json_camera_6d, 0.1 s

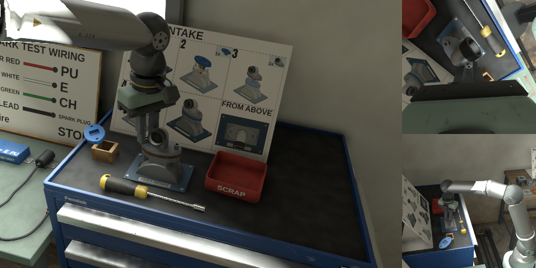R -118 4 719, -11 82 56, -76 30 -58, 17. Camera 522, 11 -82 -57
{"arm": {"position": [-0.118, 0.004, 0.719], "rotation": [0.644, 0.490, -0.588, -0.758, 0.300, -0.580], "gripper": 0.017}}

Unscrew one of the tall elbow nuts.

{"arm": {"position": [-0.118, 0.004, 0.719], "rotation": [0.644, 0.490, -0.588, -0.758, 0.300, -0.580], "gripper": 0.000}}
